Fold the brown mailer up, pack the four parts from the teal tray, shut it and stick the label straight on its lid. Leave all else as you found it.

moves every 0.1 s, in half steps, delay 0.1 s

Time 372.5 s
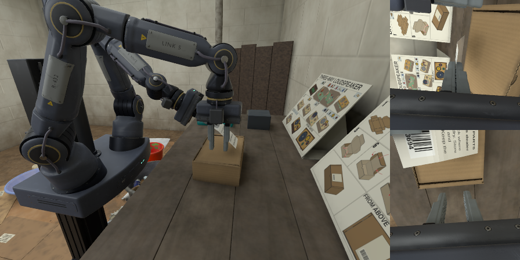C521 R514561371500600500595500470028e439481366 L516553396583550474452587515000e413475442

L499514503
L501530502
L500536500
L494532501
L487530505
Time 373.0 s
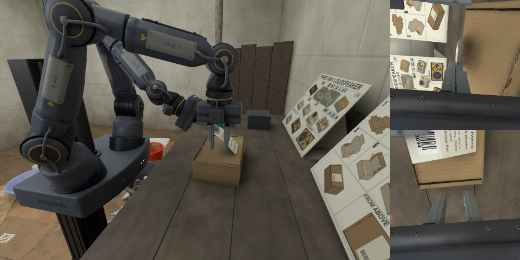C521 R514562371500600500595500470028e439481365 L516559396583550474452587515000e419475442

R503498505 L483528506
R521500523e522512520 L482532505
R539504545500498500500 L485538505
R542516570 L488538506
R533528582 L489532505
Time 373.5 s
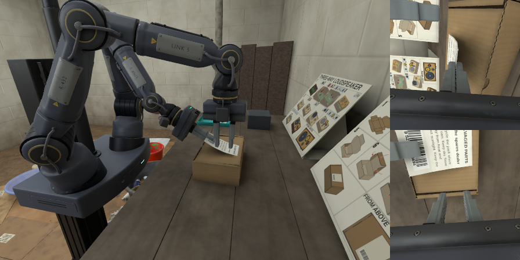C521 R521563379500600500596500471028e445485371 L512569398583550474452587515000e426476439

R525542584 L490518503
R518550571 L496504500
R512548546
R504536516
R497520499
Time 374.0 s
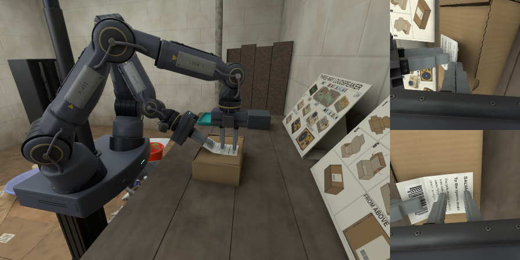C521 R525574394500600500596500471028e452491379 L511571398583550474452587515000e427477438

R497514499
hold
hold
L498494501499500498514
L498492501e491500500
hold
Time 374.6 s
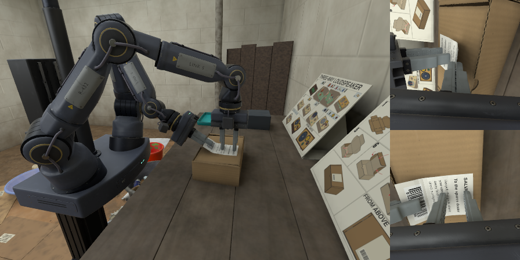C521 R525574394500600500596500471028e452491379 L511572398583550474452586515000e428477438

L496490502
L488486504
R497510499 L469482509
R497498499 L446466518
R491488500 L430454531e427476568
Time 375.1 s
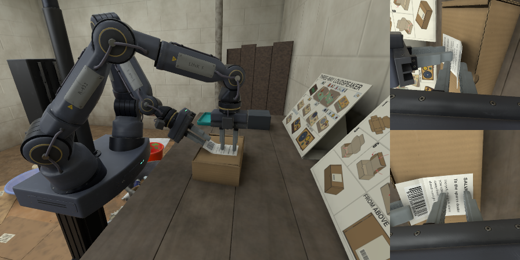C521 R525574394501600500596499471028e452491379 L507568399583550474452587514014e424476440

R461486511 L453456562e457472591
R429490520 L489464593e502472615
R444508517 L518472612e533478631
R475522508 L526478605e536490634
R494520501 L519488564e523498585
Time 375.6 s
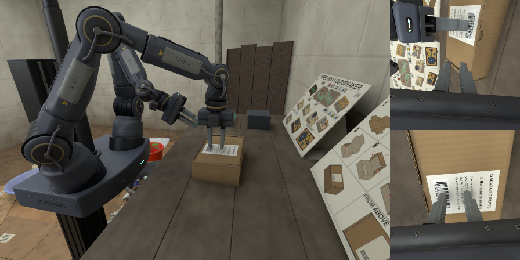C521 R515574397500600500596499471028e445485378 L503558422583550474452587514014e420469474

R497506499 L506494526e507500532
R497480499
R495452494 L497496499
R481436471 L495482503
R468438445 L492466506
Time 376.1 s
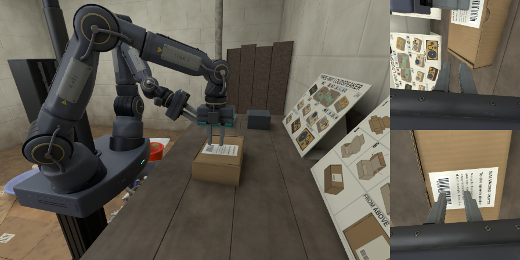C521 R514567395500600500596500471028e441483376 L504556426583550474452587514014e421469481

R458444425 L491456509
R455450420e446472460 L491456509
R456452421e445476463 L489458510
R459454427e451482464 L490462512
R473470451 L493474508e535528556
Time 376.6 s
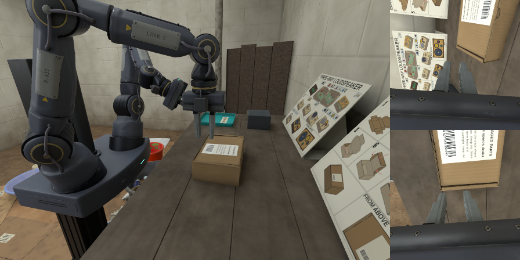C521 R503553375500600500596500471028e427476365 L502546428583550474452587514014e431477507

R488488481
hold
hold
hold
hold
hold
